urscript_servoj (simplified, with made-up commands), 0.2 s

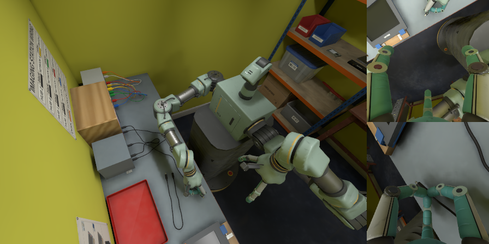R joints 89 -4 -92 86 -101 65 -33, 405 247 826, -12 53 -84, 19 -81 -55, 3, tips 0 -11 131, 8 3 133, -8 4 133. L joints 154 63 -102 115 -114 161 -101, 270 336 1125, 0 0 -100, 0 -100 0, 142, tips 0 82 147, 71 -41 147, -71 -41 147. Torso joints 222. Base. Camera 630 328 1714, -34 -45 -82, -86 49 9
right: servoj([1.5453, -0.0748, -1.6084, 1.5030, -1.7610, 1.1324, -0.5752])
right: rq_move(250)
right: set_thumb([0.000, -0.011, 0.131])
right: set_index([0.008, 0.003, 0.133])
right: set_middle([-0.008, 0.004, 0.133])
left: servoj([2.6873, 1.0989, -1.7857, 1.9989, -1.9885, 2.8041, -1.7612])
left: rq_move(0)
left: set_thumb([0.000, 0.082, 0.147])
left: set_index([0.071, -0.041, 0.147])
left: set_middle([-0.071, -0.041, 0.147])
set_torso([0.222])
set_base([0.000, 0.000, 0.0000])

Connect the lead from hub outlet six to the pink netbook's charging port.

right: servoj([1.5738, -0.0745, -1.5907, 1.5057, -1.7415, 1.1542, -0.5781])
right: rq_move(255)
right: set_index([0.004, 0.002, 0.130])
right: set_middle([-0.004, 0.003, 0.130])
